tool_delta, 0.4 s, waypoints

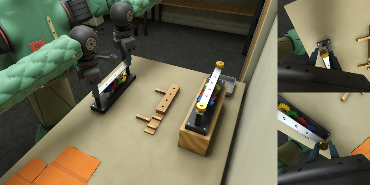R -186 507 594, 0 100 0, 35 0 -94, 31. L -78 507 794, 0 100 1, 52 0 -85, 35. Camera 606, -3 66 75, 100 5 0

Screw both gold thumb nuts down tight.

R500501499500500507469 L500500500500500506465
